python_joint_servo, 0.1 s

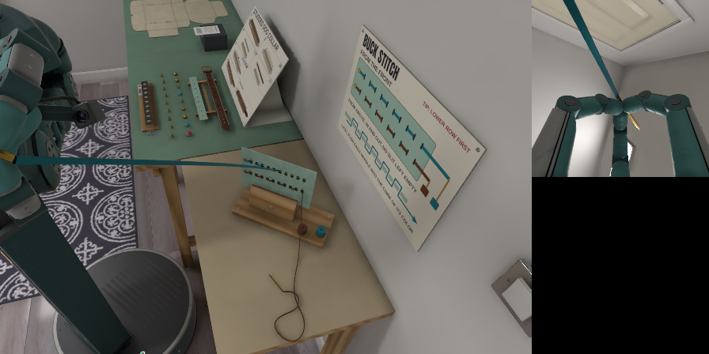R joints 123 100 71 25 -104 -1, -170 -581 764, -14 -94 31, -1 31 95, 0, tips 0 -5 138, 10 6 138, -6 3 138. Torso joints 579. Base. Camera -194 -753 889, 56 37 -74, 59 -81 4
arm.servo_j([2.140, 1.744, 1.244, 0.435, -1.817, -0.016])
arm.gripper.move(0.000)
arm.move_thumb(0.000, -0.005, 0.138)
arm.move_index(0.010, 0.006, 0.138)
arm.move_middle(-0.006, 0.003, 0.138)
torso.move(0.579)
base.move(0.000, 0.000, 0.000)

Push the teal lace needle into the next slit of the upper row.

arm.servo_j([2.155, 1.781, 1.167, 0.444, -1.779, -0.033])
arm.gripper.move(0.006)
arm.move_thumb(0.000, 0.010, 0.125)
arm.move_index(-0.009, -0.005, 0.121)
arm.move_middle(0.013, -0.007, 0.121)
